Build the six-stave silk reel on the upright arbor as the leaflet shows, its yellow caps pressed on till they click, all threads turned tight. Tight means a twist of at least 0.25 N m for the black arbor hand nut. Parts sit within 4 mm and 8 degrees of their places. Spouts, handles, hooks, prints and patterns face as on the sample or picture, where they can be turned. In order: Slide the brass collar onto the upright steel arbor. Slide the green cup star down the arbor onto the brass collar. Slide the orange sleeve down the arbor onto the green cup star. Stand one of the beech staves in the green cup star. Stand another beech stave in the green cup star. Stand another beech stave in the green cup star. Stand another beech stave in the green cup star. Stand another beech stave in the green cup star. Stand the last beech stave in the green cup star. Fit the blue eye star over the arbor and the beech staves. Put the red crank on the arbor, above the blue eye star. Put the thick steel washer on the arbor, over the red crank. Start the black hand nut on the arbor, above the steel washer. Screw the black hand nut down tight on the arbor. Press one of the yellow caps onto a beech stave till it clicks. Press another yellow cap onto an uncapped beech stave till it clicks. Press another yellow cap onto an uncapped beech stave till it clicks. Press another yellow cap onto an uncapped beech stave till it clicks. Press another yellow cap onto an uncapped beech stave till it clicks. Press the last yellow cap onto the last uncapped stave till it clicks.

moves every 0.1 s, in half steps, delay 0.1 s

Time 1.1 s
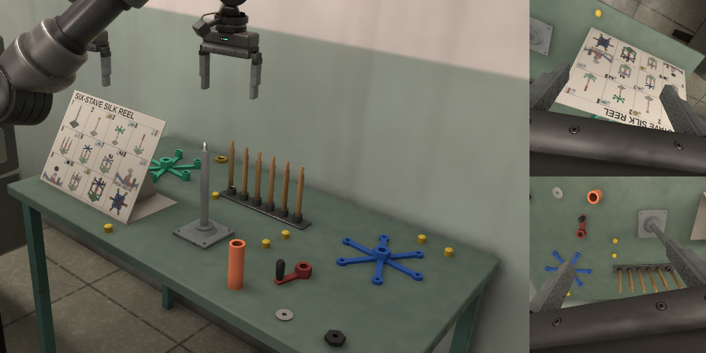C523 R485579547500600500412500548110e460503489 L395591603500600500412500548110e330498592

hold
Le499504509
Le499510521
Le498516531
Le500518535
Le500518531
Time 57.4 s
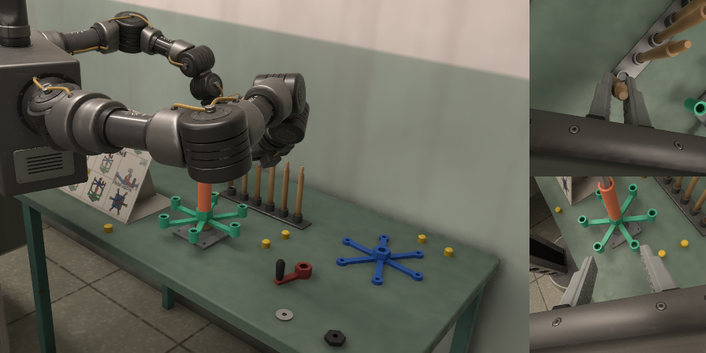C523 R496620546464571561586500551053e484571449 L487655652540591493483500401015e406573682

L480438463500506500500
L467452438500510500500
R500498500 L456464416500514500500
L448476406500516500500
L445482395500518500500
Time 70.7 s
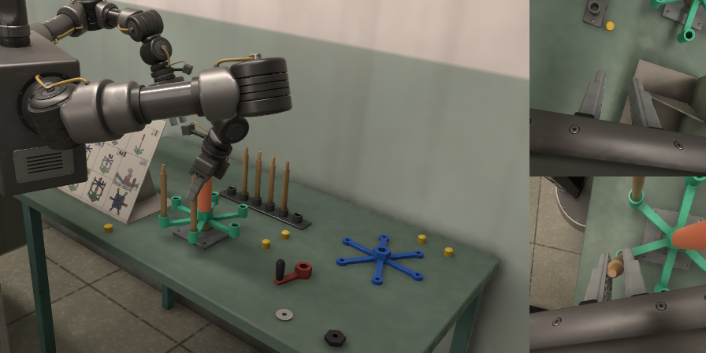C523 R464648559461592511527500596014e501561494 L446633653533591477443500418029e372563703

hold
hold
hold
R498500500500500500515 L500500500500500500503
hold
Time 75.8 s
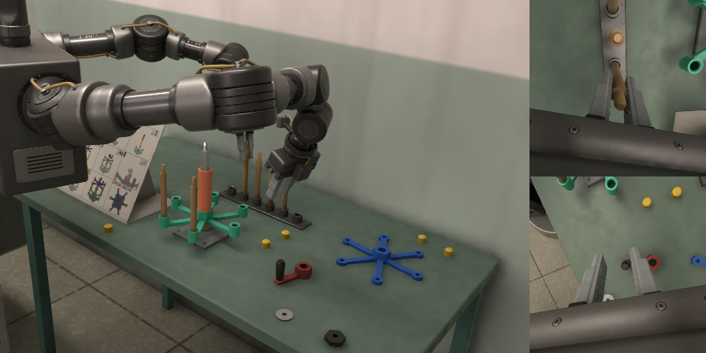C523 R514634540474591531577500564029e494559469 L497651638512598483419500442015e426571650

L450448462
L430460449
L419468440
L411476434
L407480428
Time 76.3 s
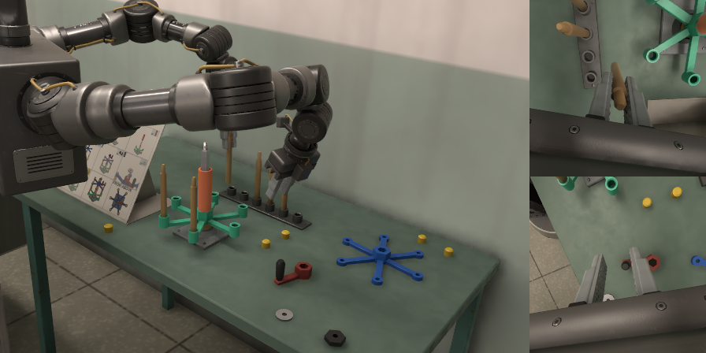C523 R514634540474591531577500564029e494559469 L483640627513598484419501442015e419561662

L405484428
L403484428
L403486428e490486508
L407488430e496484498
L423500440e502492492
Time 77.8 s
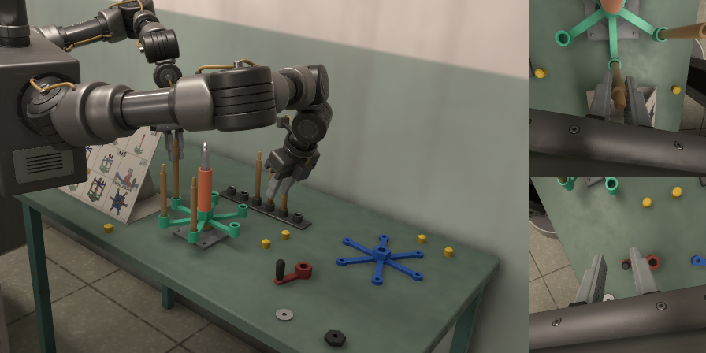C523 R514634540474592531577500564029e494559469 L450642602512598483418500442015e415560667

L500528500
L498526500
L500518500
hold
hold
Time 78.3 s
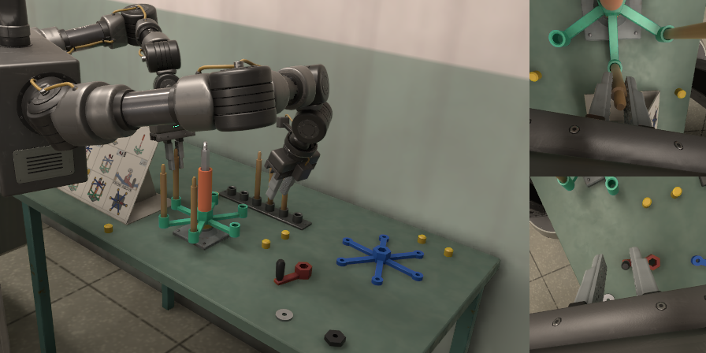C523 R514634540474592531577500564029e494559469 L450648602512598483418500442015e417565667

hold
R498500500500500500503 L498498500500500500514
hold
hold
hold
R502500504 L500496502
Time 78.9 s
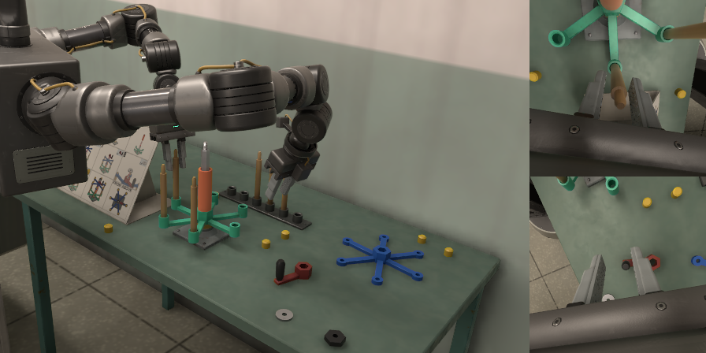C523 R514634540474592531577500564032e494559469 L450648602512598483418500442029e417565667

R505498524500504498500 L498476504
R508498548498508498500 L494448510
R513498577494510496500 L493418522
R516498597492512496500 L494404538
R519498609492514494500 L503406560
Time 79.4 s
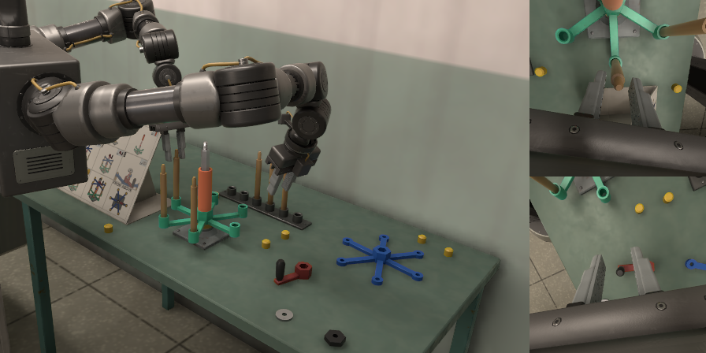C523 R516634547476592530579500561032e496558476 L449639604512598483418500442029e414559669

R519498613494516494500 L514420579e440432535
R521498611494516494500 L528446593e442442533
R521498611492516494500 L537472602e452466532
R519498609492514494500 L536510598
R519500613492514496500 L532540588
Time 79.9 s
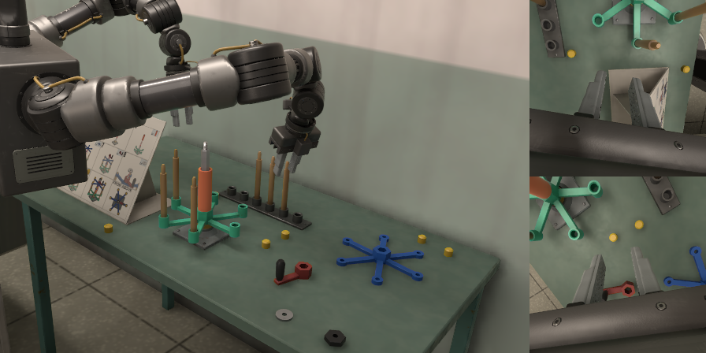C523 R520633574484595527586500551032e501555501 L454623622512598483418500442029e401545677

R521498611492514496500 L521558559
R521500609492516496500 L511556529
R519502605492516494500 L502536506
R514508597492514496500
R509520574494510496500
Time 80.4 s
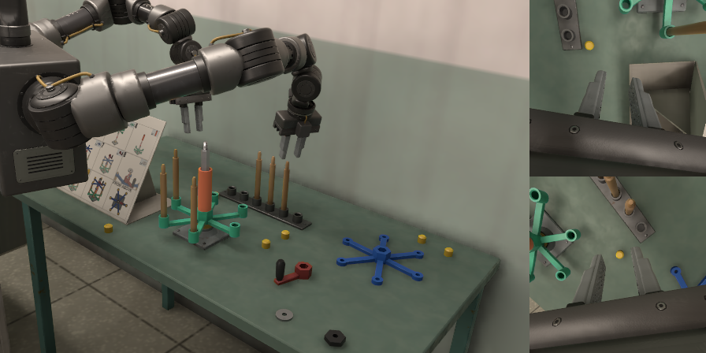C523 R525634600490597522592501539032e497556533 L458633635512598483418500442029e401553681

R506528546
R505524520
hold
hold
R498498498
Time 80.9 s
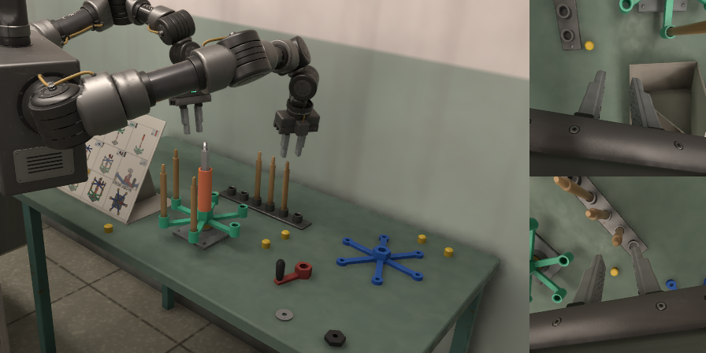C523 R527638612493598519594500535032e492560549 L458633635512598483418500442029e401553681

hold
hold
hold
R500522504
R498544508
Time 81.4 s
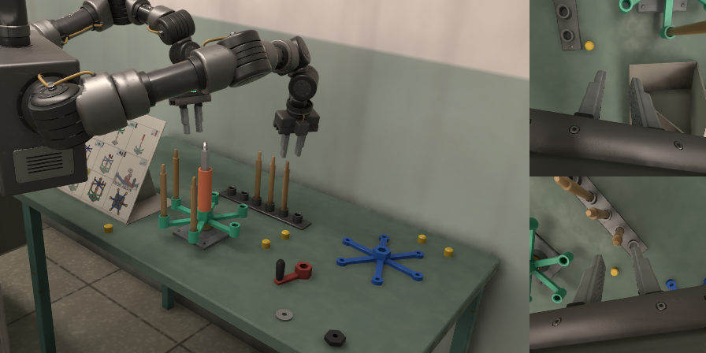C523 R527638611493598519594500535032e492560549 L458633635512598483418500442029e401553681

R495562512
R497560514
R495560512
R496556510
R496546510
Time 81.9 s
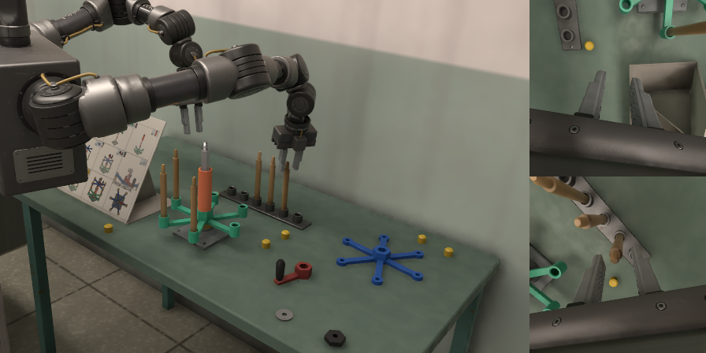C523 R526651614493598519594500535032e492568551 L458633635512598483418500442029e401553681

R498536508
R498520504
hold
hold
hold
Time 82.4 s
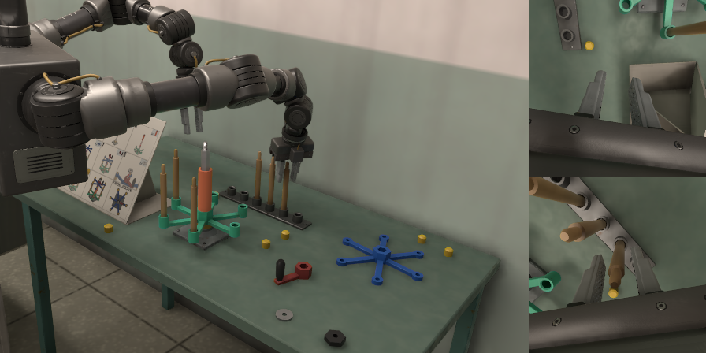C523 R525658615493598519594500535032e492574553 L458633635512598483418500442029e401553681

hold
R500500500500500500467
hold
hold
hold
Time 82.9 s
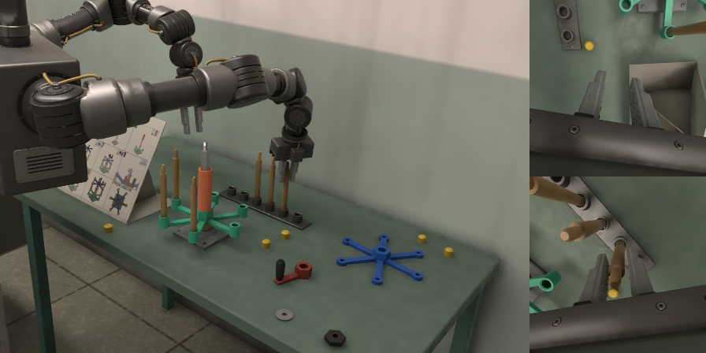C523 R525658615493598519594500535016e492574553 L458633635512598483418500442029e401553681

R500498500
hold
R500496500
R500478500
R500456498
R494438492
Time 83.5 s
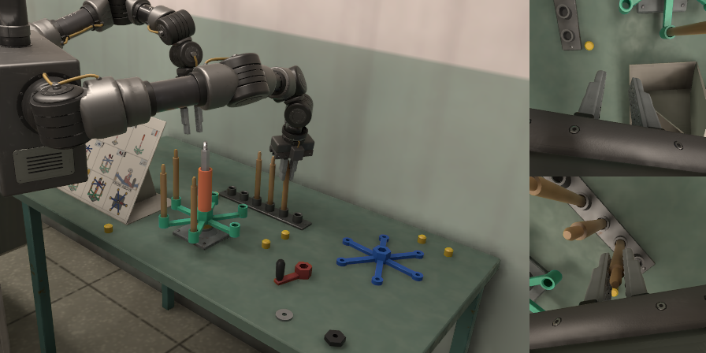C523 R525656615493598519594500535014e492573553 L458633635512598483418500442029e401553681

R485436481
R472442463
R459452442
R445464423
R438474415
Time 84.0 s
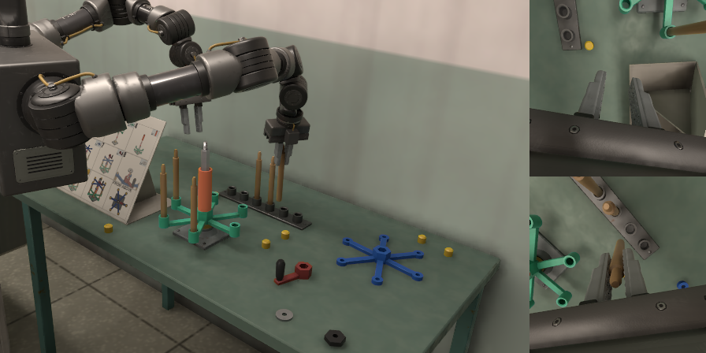C523 R519642607493598520594499535014e496562541 L458633635512598483418500442029e401553681

R434480409
R430482407e513478392
R430482407
R428482405
R430486407
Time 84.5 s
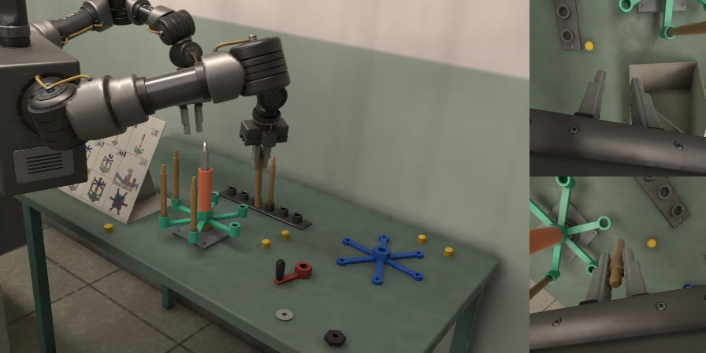C523 R503637585494598520594499535014e500556514 L458633635512598483418500442029e401553681

R436494413
R451512434
R468524458
R485522481
hold
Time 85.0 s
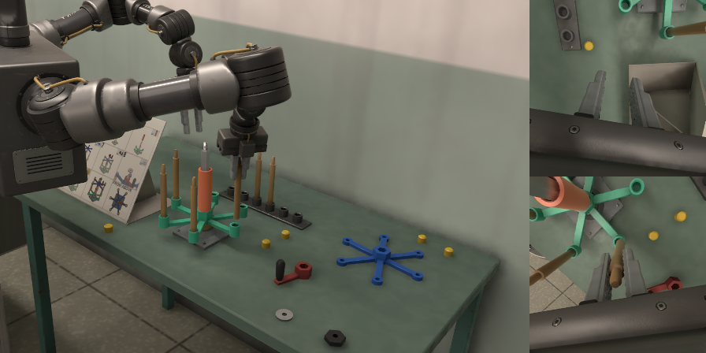C523 R491639569493598520594499535014e500557497 L458633635512598483418500442029e401553681

hold
hold
R498512500
R498524502
R498532502
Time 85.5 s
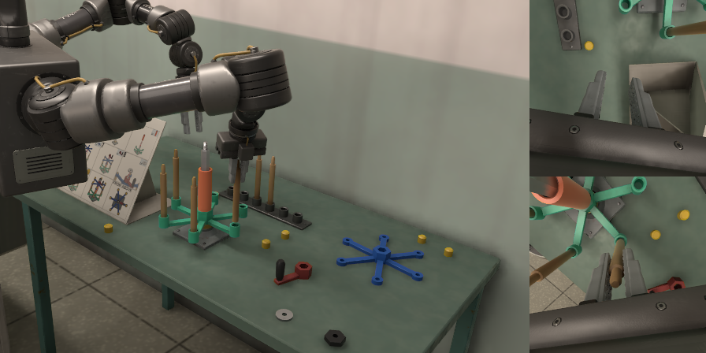C523 R491640569493598519594500535014e501558496 L458633635512598483418500442029e401553681

R500530502
R500530498
R498528498e502508504
R498518498e502506500
Re500500504
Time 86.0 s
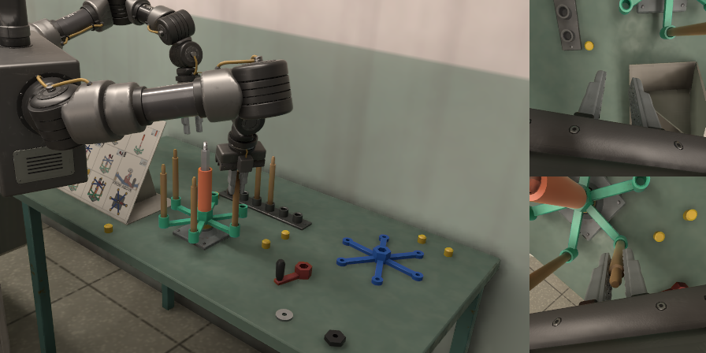C523 R491648569493598519594500535014e502562497 L458633635512598483418500442029e401553681

R500500500
hold
hold
hold
hold
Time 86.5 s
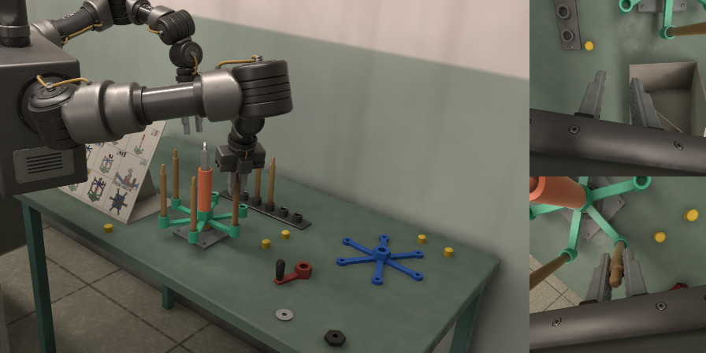C523 R491648569493598519594500535014e502562497 L458633635512598483418500442029e401553681

hold
hold
hold
hold
hold
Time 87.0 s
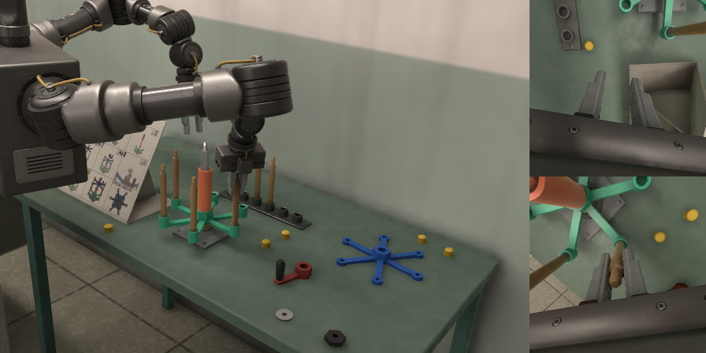C523 R491648569493598519594500535014e502562497 L458633635512598483418500442029e401553681

hold
hold
hold
hold
R500500500500502500514 L500500500500500500503
hold
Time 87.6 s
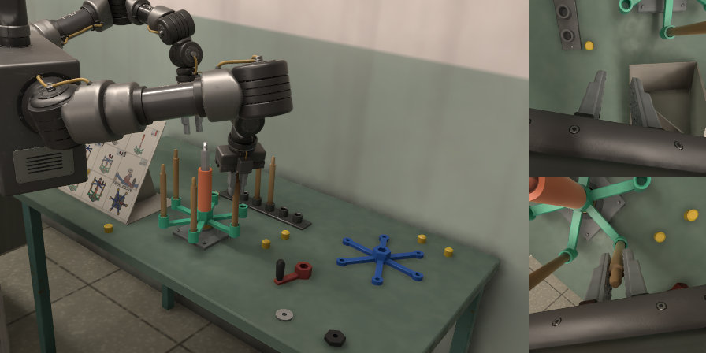C523 R491648569493598519594500535014e502562497 L458633635512598483418500442029e401553681

hold
hold
R500486498 L512500501498498498500
R502460492 L536500502496492496500
R511434478 L566498503492488494500
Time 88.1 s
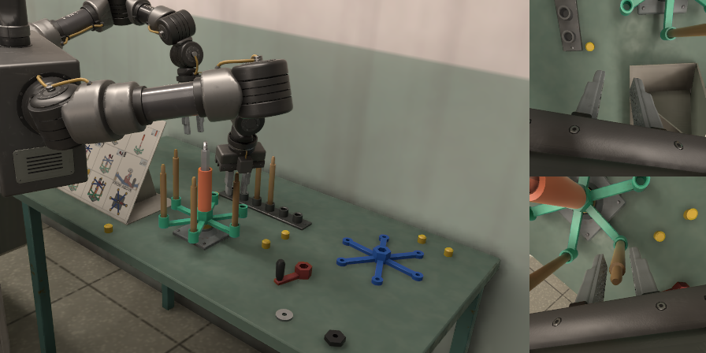C523 R491647569493598519594500534028e502562497 L460633635513598482419500441032e401553681

R524420457 L590498504490484492500
R539424434 L608498503488480489500
R552442416 L616498503489478487500
R550476422 L616500503489478487500
R539508442 L614506503489480487500
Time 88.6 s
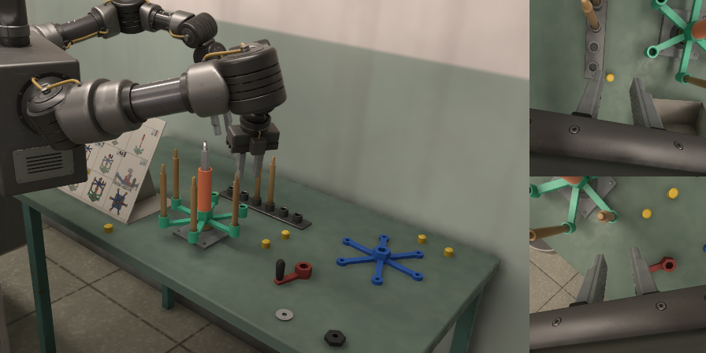C523 R499631555493598520594500534028e497555483 L483633636523595477429500430032e408558675

R521524469 L594516500490484490500
L568526499494488492500
L536524496
L514514497
hold
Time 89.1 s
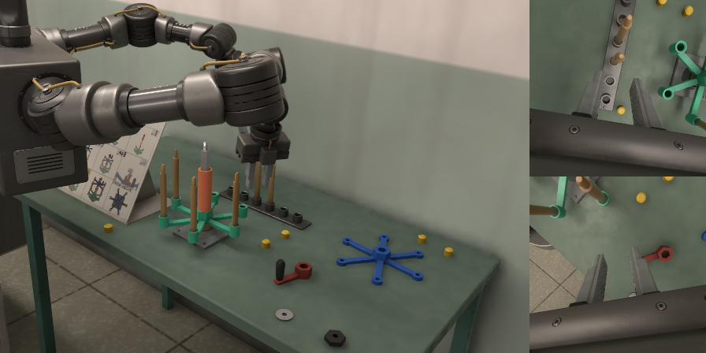C523 R503634550493598520594500534028e496558476 L500637636531592474436500423032e418565666

hold
hold
L508520494
L515542489
L521560481
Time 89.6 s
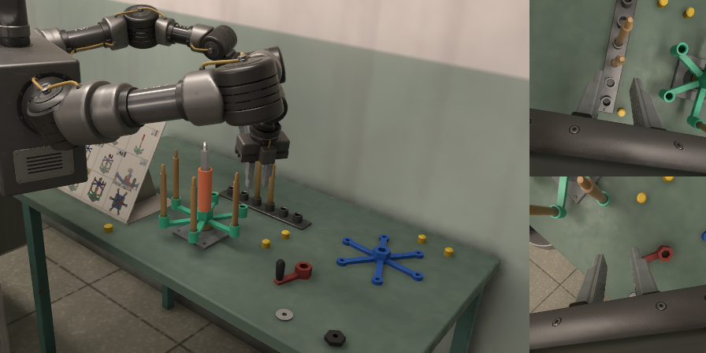C523 R503633550493598519594500534028e496558476 L501640635531591474436500423032e418566665

L523562481
L521560483
L519554485500500498500
L515546489
L512534491
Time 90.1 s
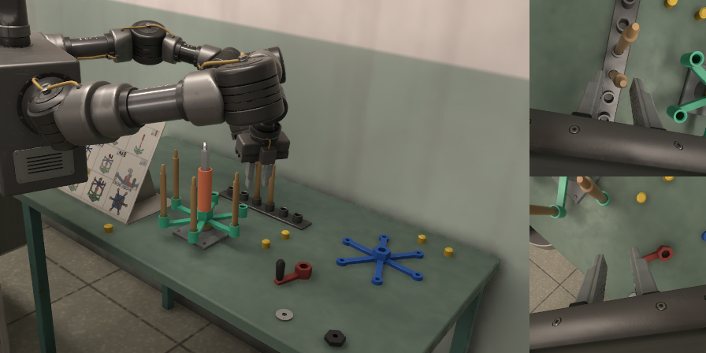C523 R503633549493598519594500534028e496558476 L507654631531591474436500423032e423576658

L506520494
hold
hold
hold
L500498502500500500468
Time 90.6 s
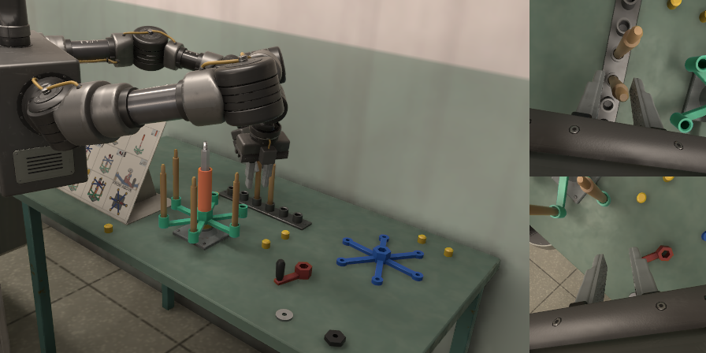C523 R503633549493598519594500534028e496558476 L508657630532591474436500423032e425579656

hold
hold
hold
L500496500
L500476500
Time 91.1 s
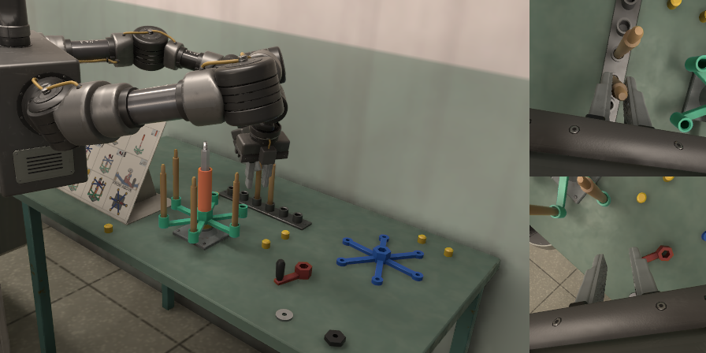C523 R503633549493598519594500534028e496558476 L508657630531591474436500423015e425579656

L498454500
L490436496
L479432487
L457438474
L436448463
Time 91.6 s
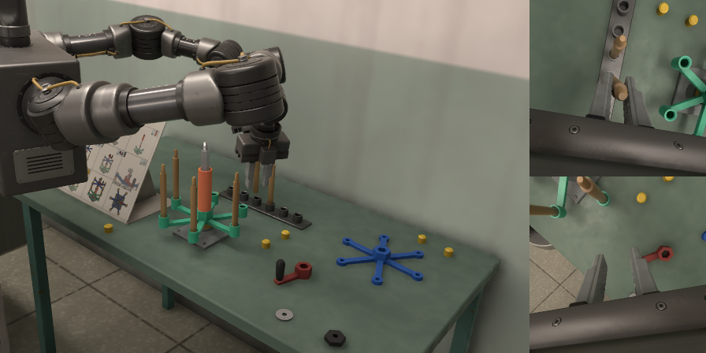C523 R503633549493598520594500534028e496558476 L505645628532591475436501423015e423572658

L418458452
L408464446
L405472442
L406482444
L426502455
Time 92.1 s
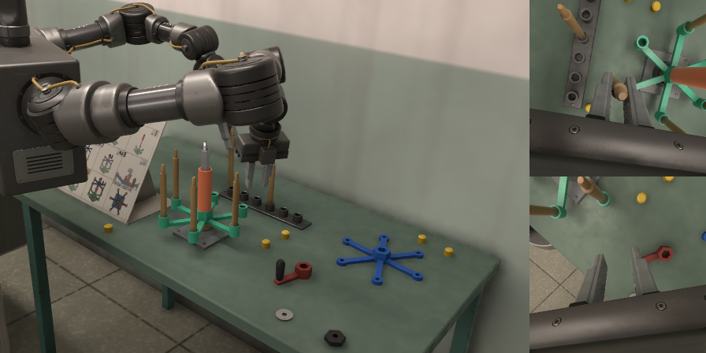C523 R503633550493598520594500534028e496558476 L485636616532591475436501423015e415565670

L451518472e494504510
L477520485
hold
hold
L500502500
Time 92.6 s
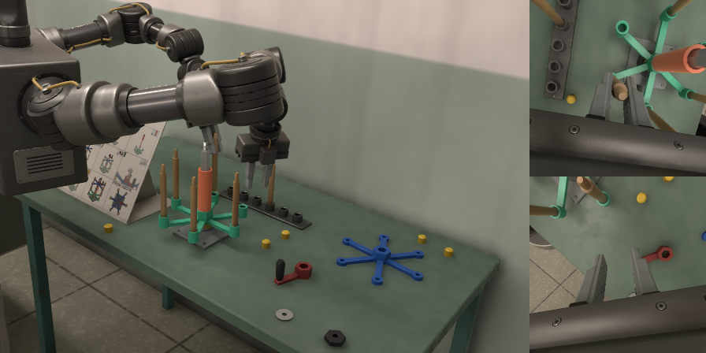C523 R503633550493598519594500534028e496558476 L477638611532591474436500423015e413565673

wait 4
L500500500
hold
hold
L498512500
L498522500
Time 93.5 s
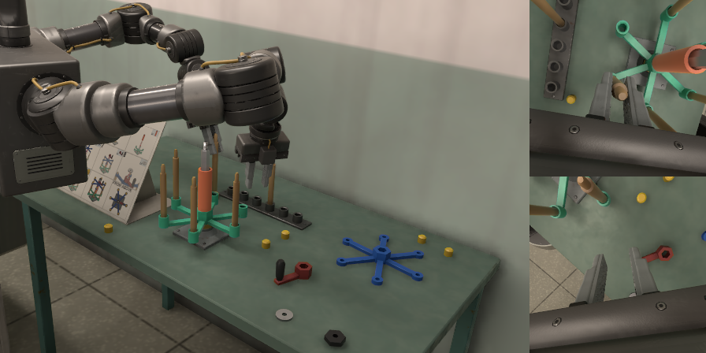C523 R503633550493598519594500534028e496558476 L477639611532591474436500423015e413565672

L498530500
L500530500
L500530500
L500528500
L500518500
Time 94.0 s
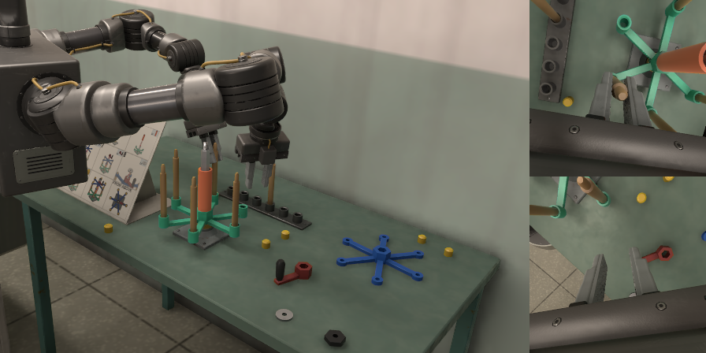C523 R503633550493598519594500534028e496558476 L477646611531591474436500423015e414569673

hold
hold
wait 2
R500500500500500500503 L498500500500498500514
hold
hold
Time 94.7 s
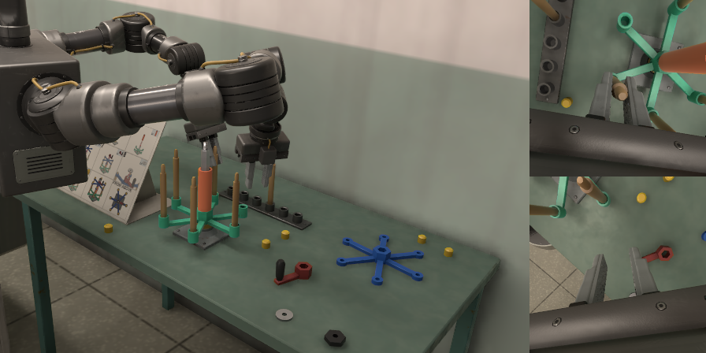C523 R503633550493598519594500534029e496558476 L476647611532591474437500423014e414571673

hold
R500500504 L498496502
R503500522e505490524 L492476508
R508500546e510486546 L483450517
R515498575 L468426533
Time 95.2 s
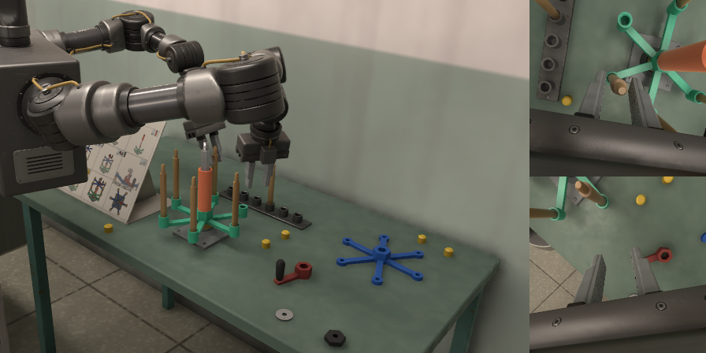C523 R504634552493598520594500534031e496557478 L476645611532591475437500422028e413570673

R518498593 L456418548
R521498607 L445424568
R521500609 L438442581
R523500609 L434466595
R523498609 L435486599e407492570
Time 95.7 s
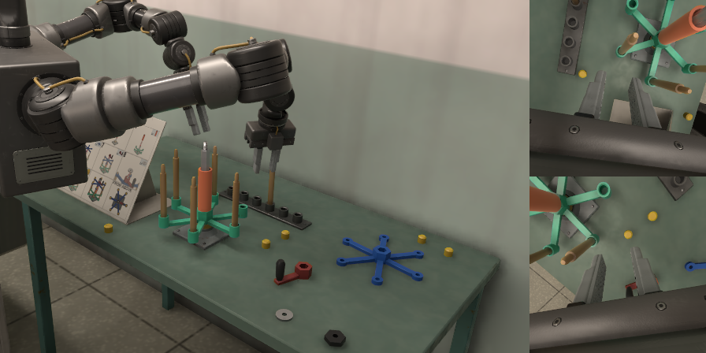C523 R508633575493598519594500534031e500555500 L464628626532591475437501422028e400559684

R523498609 L437504599e407502564
R521500609 L442518593
R521500609 L455532570
R523500607 L472538543
R523504603 L489528518
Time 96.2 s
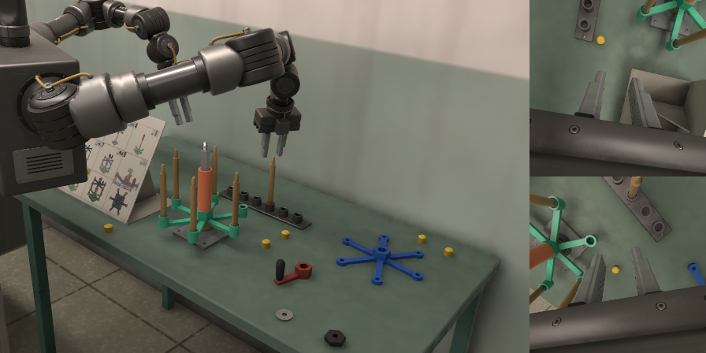C523 R514633601492598519594500534031e498555527 L450631647532591474437500423028e379561699

R522512593
R513522571
R506528544
R503522520
hold
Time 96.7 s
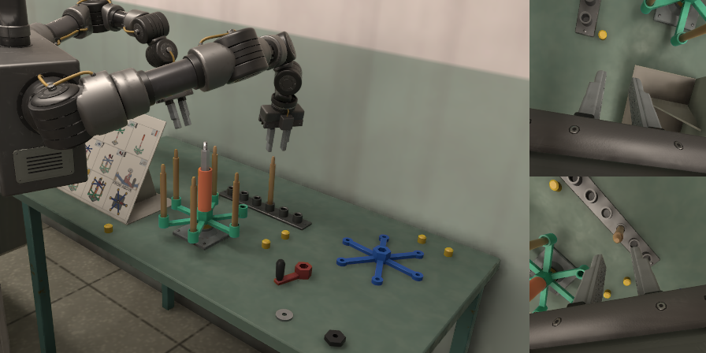C523 R517638619493598519594500535031e490559551 L450634648532591474437500423028e377564700

hold
L500500500
hold
hold
R498520502
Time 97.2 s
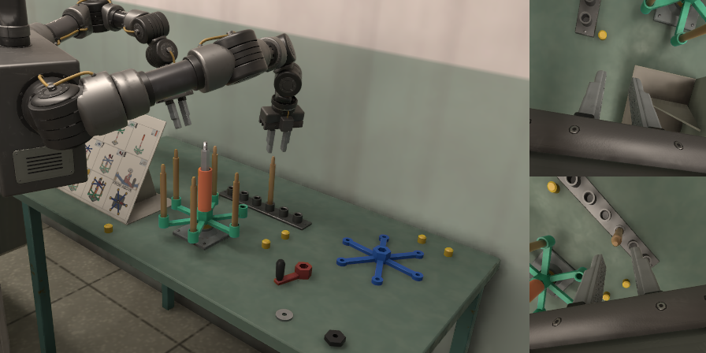C523 R517638620493598519594500534031e490560552 L450634648532591475437500423028e377564700

R496542506500498500500
R494560510
R495562512
R493560512
R493556512
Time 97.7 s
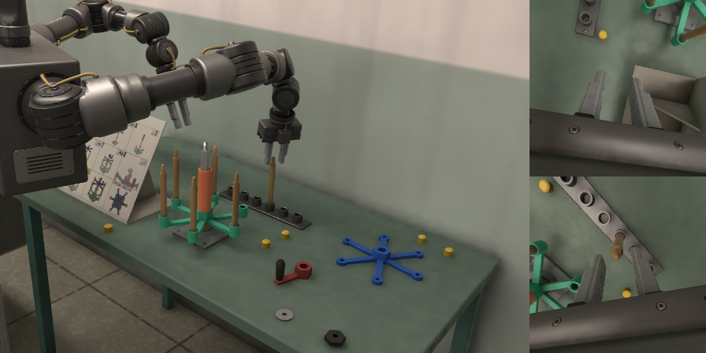C523 R516649621493598519594500535031e491566554 L450634648532591475437500423028e377564700

R496546510
R498534506
R500518504
R500506502
hold
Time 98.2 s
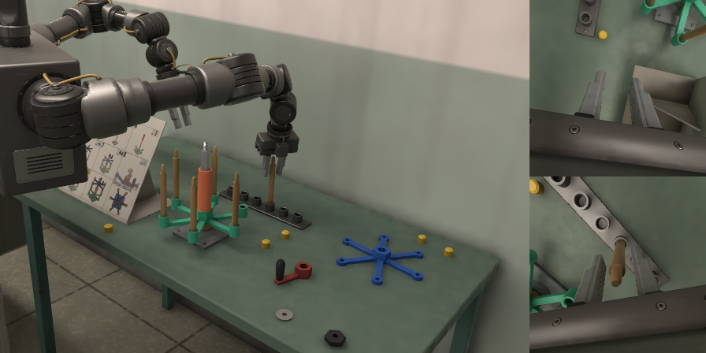C523 R516658623493598519594500535031e490573557 L450634648532591475437500423028e377564700

hold
hold
R500500498500500500468
hold
hold
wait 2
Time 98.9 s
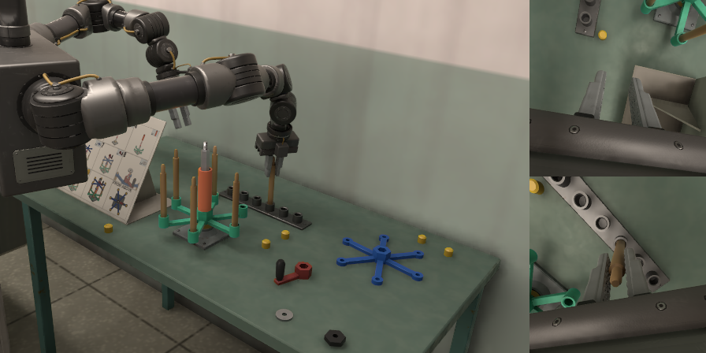C523 R515658623493598519594500535015e490573557 L450634648532591475437500423028e377564700

hold
R500496500
R500476500
R498454500
R494438494
R487434483
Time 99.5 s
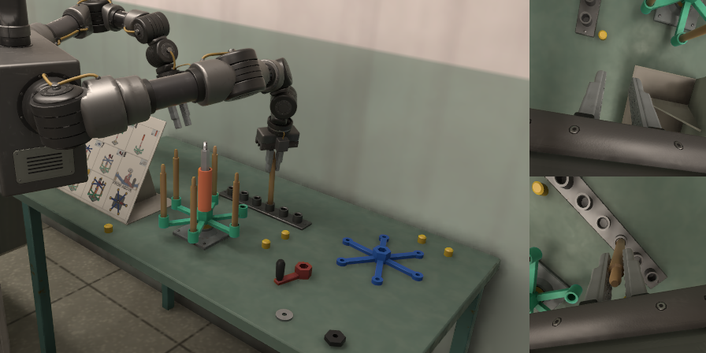C523 R515653623493598519594500535014e490571556 L450634648532591474437500423028e377564700

R474438463
R461446444
R449456424
R442462415
R438470411
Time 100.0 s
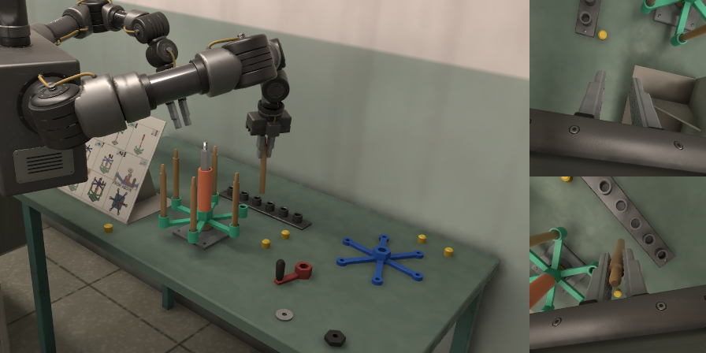C523 R507639611493598520594499535014e495560542 L450634648532591474437500423028e377564701

R438480415
R451502434
R468520456
R485522479e505506484
hold
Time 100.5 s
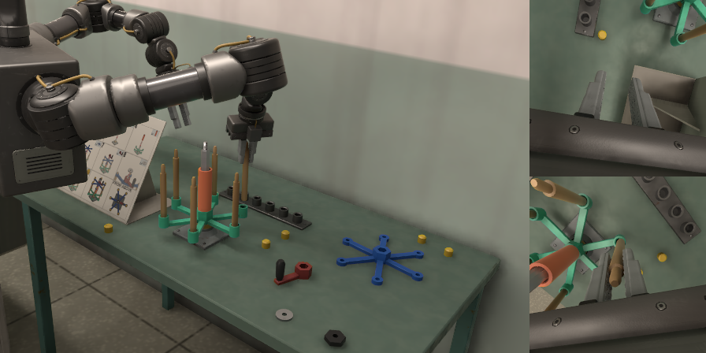C523 R496638596493598520594500535014e500558522 L450634648532591475437500423028e377564701

hold
hold
hold
R500512500
R500524500
